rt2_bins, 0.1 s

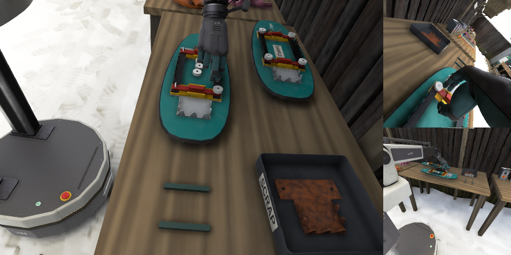R 752 -56 950, -1 0 -100, 14 -99 0, 35, tips 15 23 122, 24 72 123, 7 72 123, -9 32 78, -18 32 70. Base. Camera 705 -640 1338, 1 68 -73, 99 10 10

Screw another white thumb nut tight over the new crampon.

0 124 134 128 128 128 160 161 128 128 128 128 128 128 128 128 128 128 128 128 128 128 128 128 128 128
